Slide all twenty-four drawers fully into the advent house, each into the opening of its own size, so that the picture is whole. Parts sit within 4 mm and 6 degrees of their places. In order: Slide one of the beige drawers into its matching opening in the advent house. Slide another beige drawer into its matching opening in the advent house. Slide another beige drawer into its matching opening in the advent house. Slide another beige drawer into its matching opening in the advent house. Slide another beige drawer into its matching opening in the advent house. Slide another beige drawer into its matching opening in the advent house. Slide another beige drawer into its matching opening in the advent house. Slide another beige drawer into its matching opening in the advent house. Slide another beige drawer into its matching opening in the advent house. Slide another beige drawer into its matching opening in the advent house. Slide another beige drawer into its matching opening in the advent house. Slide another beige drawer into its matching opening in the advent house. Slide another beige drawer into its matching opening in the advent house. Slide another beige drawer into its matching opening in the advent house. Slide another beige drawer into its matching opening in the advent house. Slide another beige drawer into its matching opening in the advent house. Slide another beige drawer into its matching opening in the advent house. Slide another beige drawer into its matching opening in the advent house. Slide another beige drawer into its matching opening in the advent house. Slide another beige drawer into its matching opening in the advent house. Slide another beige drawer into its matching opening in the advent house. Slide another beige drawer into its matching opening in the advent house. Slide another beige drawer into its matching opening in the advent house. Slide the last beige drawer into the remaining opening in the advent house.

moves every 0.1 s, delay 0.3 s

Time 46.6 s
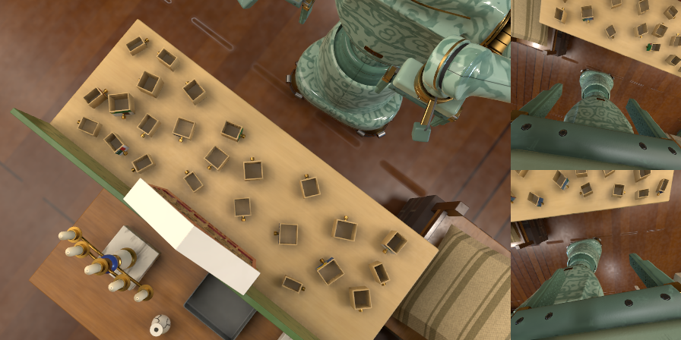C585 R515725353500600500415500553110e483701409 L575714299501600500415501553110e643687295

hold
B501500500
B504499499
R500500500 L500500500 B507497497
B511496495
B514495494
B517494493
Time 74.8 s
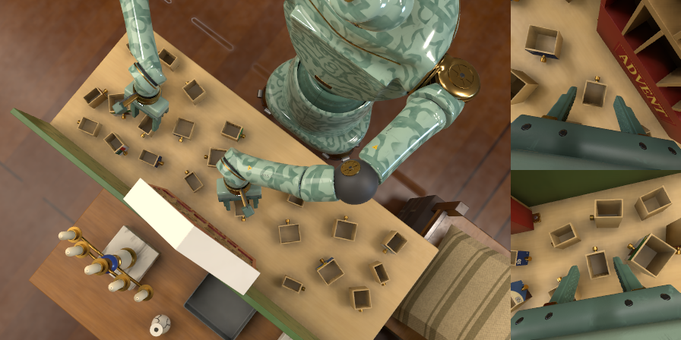C585 R427819315476591467418499558058e438747401 L493818254502591459400499493064e555732263

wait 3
R500504500 L500504500
R499509500500499500500e500501498 L500510499499499500500
R499514500e500503497 L500516499
R499517499499499500500e499504495 L500519498499500500500
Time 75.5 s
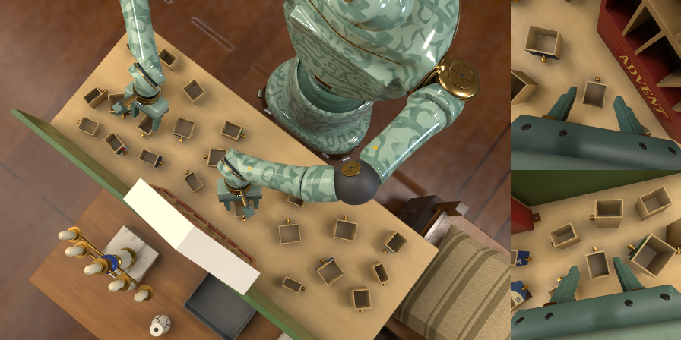C585 R427820314476591467418500558058e438747401 L493819254502591459400499493064e555732263

R499519498e499507494 L501521498e500522496
R498517497 L501520497e501523495
R499513498 L501515497e500514499
R500509500 L501510499
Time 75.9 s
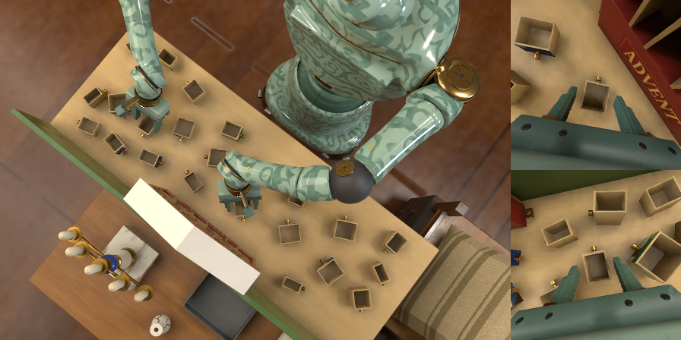C585 R426826314477591466418500557058e438748399 L493826254503591458400500492064e553736264

R500505500 L500505499
R501502500500500500460 L500503500500500500460
R501500500500500500460 L501501500500500500460
R500500500500500500460 L501500500500500500460
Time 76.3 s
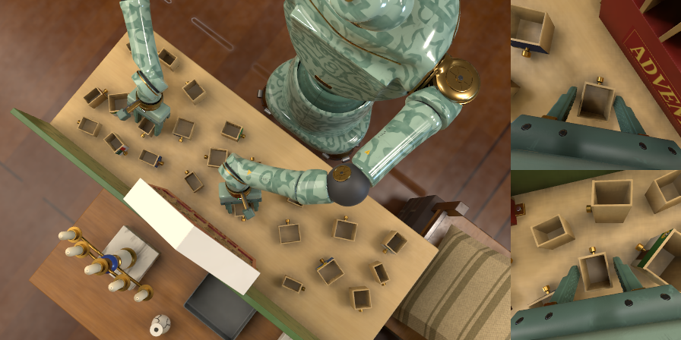C585 R426832313476591466418500557058e438751397 L493832253503591458400499492064e553744263

R500500500500500500490 L500500500500500500490
R500499501500501500490 L500499500500500500490
R500494501500504500490 L500496501500500500490
R500490501500509500500 L502493501500499500500
R503491501500522500500 L509492501500496500500
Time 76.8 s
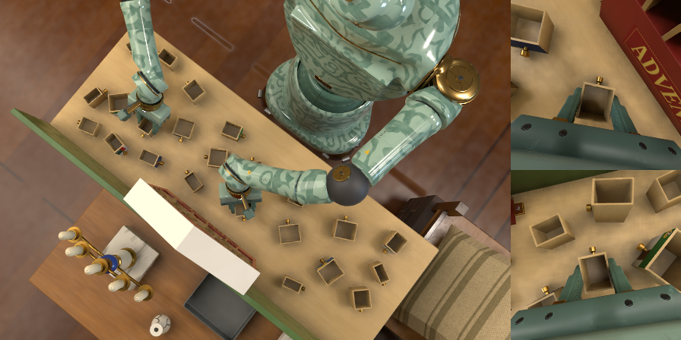C585 R426832313476591466418500557041e438751397 L493833252503591458400499492047e553744263

R505495501500534500500 L517493502500492500500
R505498501500540500500 L523495502500488500500
R506499502500543499500e501495466 L525498503501485500500
R507500502500542499500 L525500503501486500500
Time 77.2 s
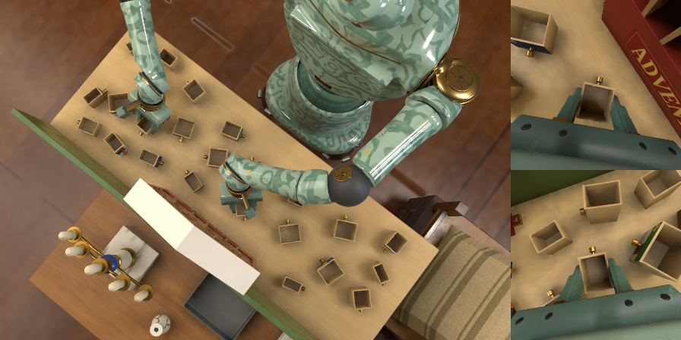C585 R426829314471591471429500571041e438750395 L495831253504591458401499490047e554742262

R507502502500539500500 L522502503500488500500
R505504502500529500500 L513505502500493500500
R502506502500516500500 L505507501
R500506502500507500500 L501506501500499499500
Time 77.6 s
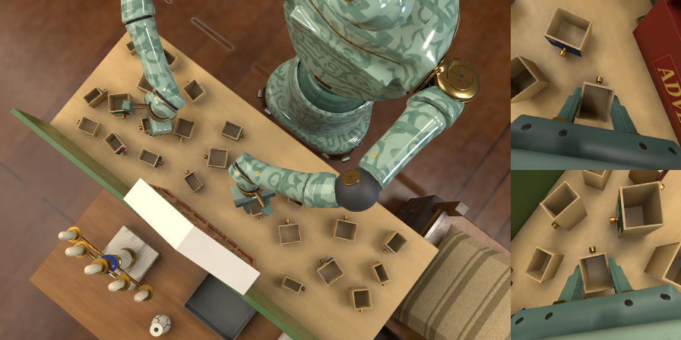C585 R428829314460591494484500599041e438749382 L505830254511591461405499470047e557737260

R500504501500502500512 L500503501500499500512
R501502500 L500501500
L500500500
hold
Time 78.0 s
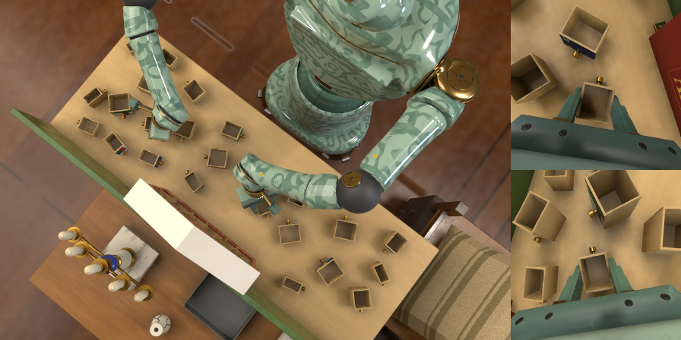C585 R429832315459591506514500599041e439750375 L509833254515591462407500463047e557738259

R500499501 L500498501
R501494501 L500493502
R502488500 L500487502
R503480500 L499479503
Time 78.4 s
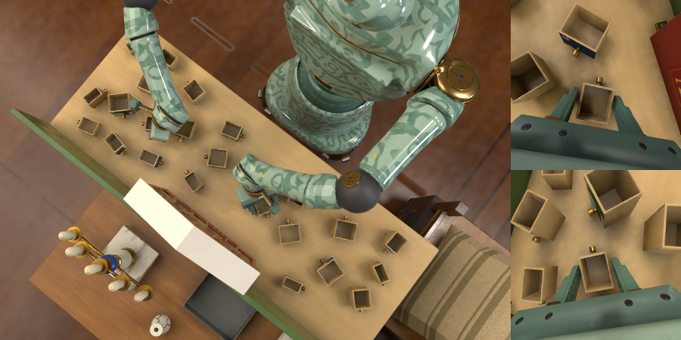C585 R430832315459591506514500599053e439750374 L509833254514591462407499463059e557738259

R504474500 L499472504
R504475500 L499472504
R503480500 L499478503
R502489500 L499488502
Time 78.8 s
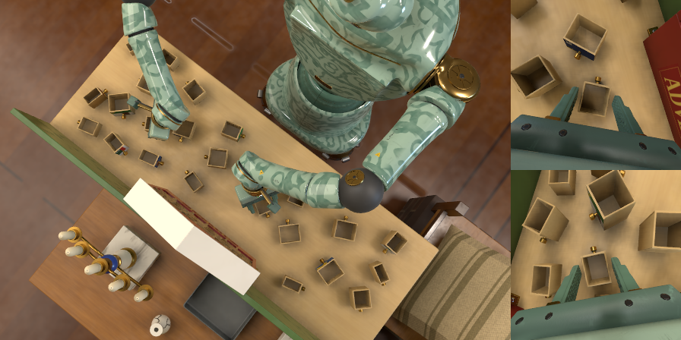C585 R430826315459591506514500599053e439747375 L508826255514591462407499463059e558734259

hold
hold
hold
R500497500500500500531 L502491500500502500505
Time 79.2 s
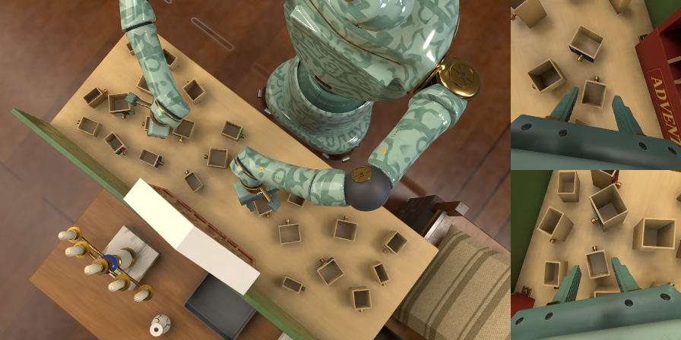C585 R431819315459591506514500599053e439743377 L508818256514591462407499463059e559728260

R500493500 L504483496500504500500
R498488500500499500500 L515485484501513500500
R496485498500496500500 L527491472502524500500
R489487493500490500500 L531496467503532500500
R481491489500485500500 L529497469503536500500
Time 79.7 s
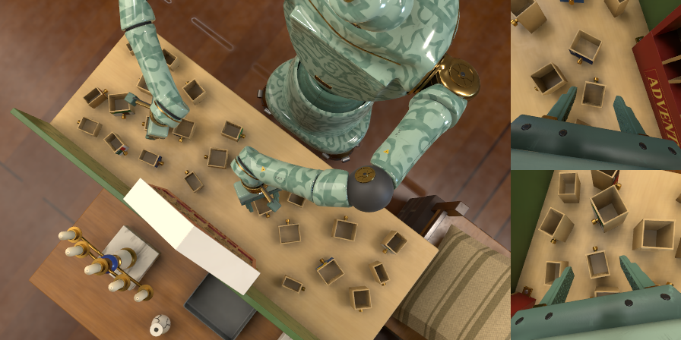C585 R431818315459591506514500599084e439742377 L508815255513591461406499466064e561725259

R478496488500481500500 L525498474503538500500
R479497488500479501500 L524499476503540499500
R481498489500478501500e499503508 L524500477503540498500
R481500489499478500500 L523500478502541498500
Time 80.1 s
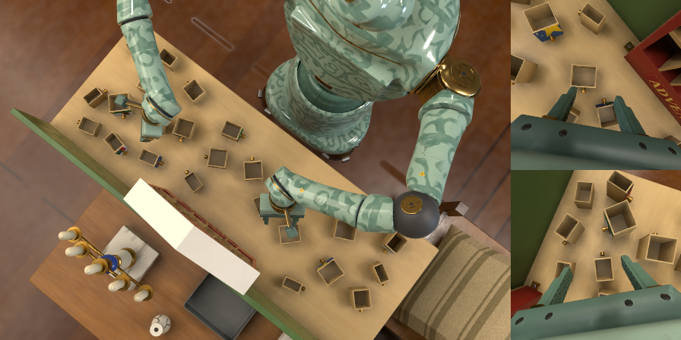C585 R426813312459591500500499600084e439742379 L520812242495593463401500511064e585725245

R481502489499478500500 L522500479502541498500
R481504489500478501500 L522500480502541497500
R481505489500479501500 L523501480501542497500
R482506490500481500500 L523501480501543497500
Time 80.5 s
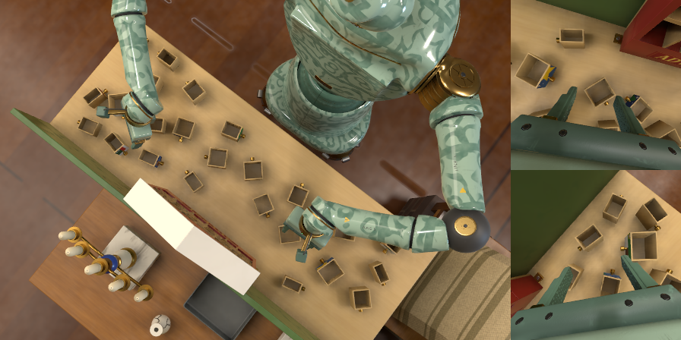C585 R417812306461591487467500595084e438744383 L531812231477594475426500567064e611733239

R485508492500486500500 L524500480501543497500
R490509494499491501500 L524501480500542497500
R495509497499495500500 L525502478499542497500
R499506499 L526502478499542497500e497506499
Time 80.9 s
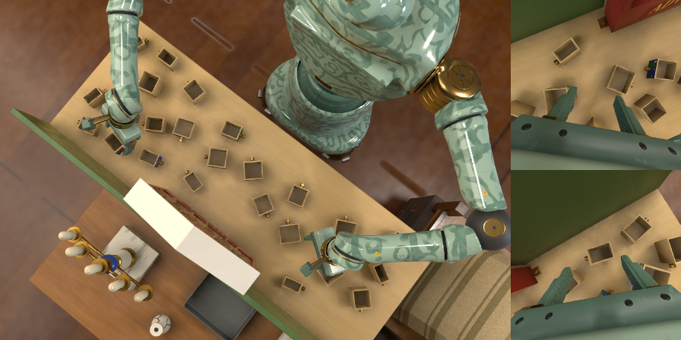C585 R408815301468591475438499578084e438749383 L542812220472596497488500599064e627741240

L527502477498542497500e493504498
L528502475498540497500
L530502473498539498500
L532503470497539499500
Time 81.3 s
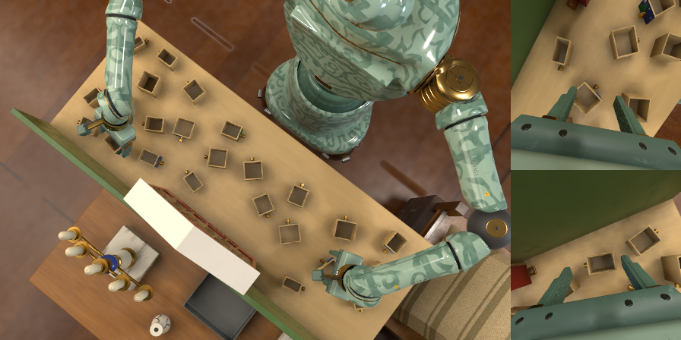C585 R405819300470591472433500574084e438751383 L552813212478597511543500590064e627744240

L533505469497535499500
L533506469497530499500
L524509478498520499500
L512511489498510499500
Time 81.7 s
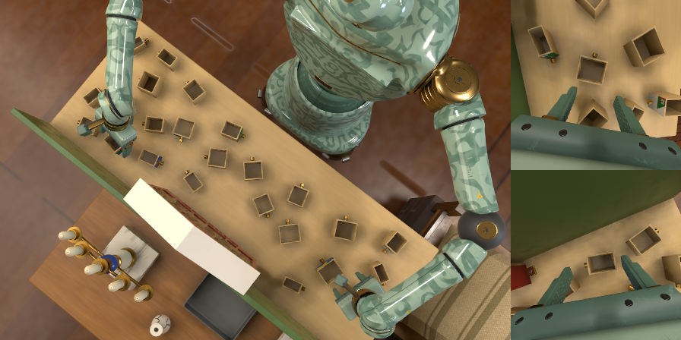C585 R406819300470591472433500574084e438751383 L566814198490598518590500544064e622748239

R500500501 L504507495498504499500
L501502499
hold
L501499500500500500500
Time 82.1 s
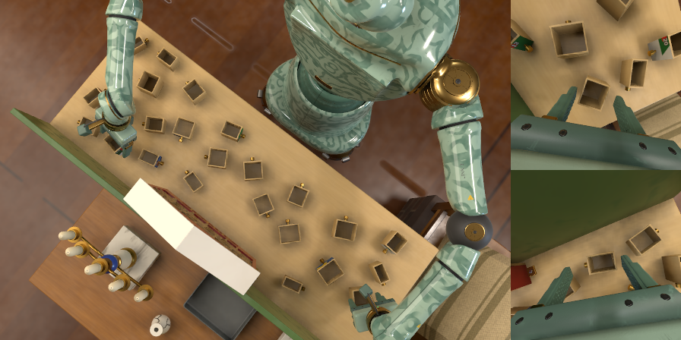C585 R406819300470591472433500574084e438751383 L575818190496598518598500520064e619752238

L500499500
hold
hold
hold
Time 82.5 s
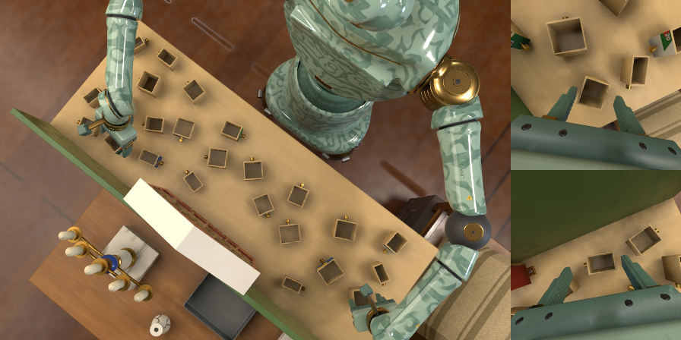C585 R406819300470591472433500574084e438751383 L575819189496598517598500520064e619752238

L500499500500503500500
L499499499500506500500
L498500498500507500500
R500500500 L499500498500507500500
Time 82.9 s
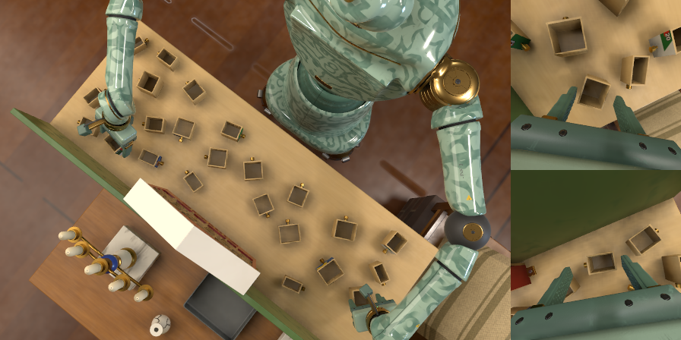C585 R406819300470591472433500574084e438751383 L575819189497598518598500518064e619752238

R500504500 L500502499
R499510500500501501500 L500505501
R498516500500502501500 L500509501
R498519499 L500512501
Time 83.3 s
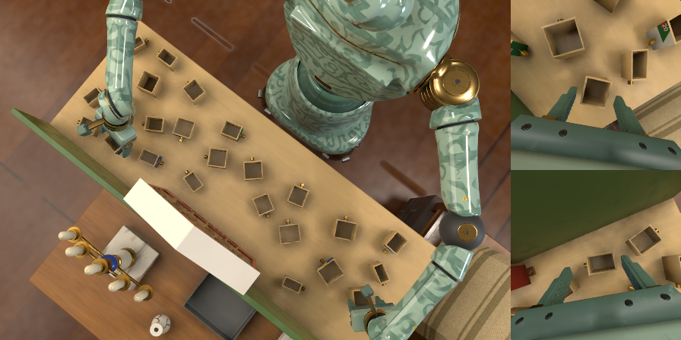C585 R405820300470591472433500574084e438751382 L574819188498598518600500509064e616753238

R498521499 L500513501e498503501
R499520499 L500512501
R499515499500500500500 L500509501
R499510499 L500506501
